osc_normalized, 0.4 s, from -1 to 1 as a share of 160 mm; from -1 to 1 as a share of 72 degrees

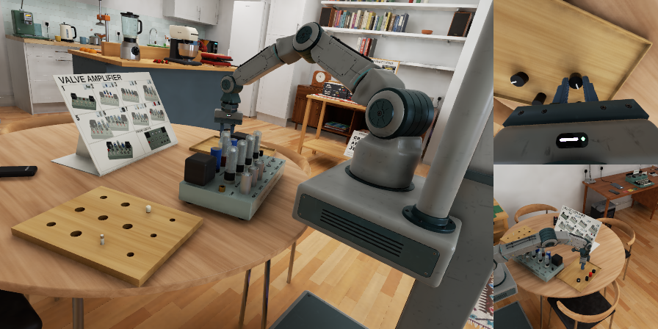R 693 -129 773, 0 0 -100, 72 70 0, 26. Base. Camera -99 772 1128, 56 -75 -35, -77 -63 13

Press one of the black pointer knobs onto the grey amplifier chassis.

[-0.175, 0.100, 0.480, -0.001, 0.004, -0.197, 0.70, 0.000, 0.000, 0.000]
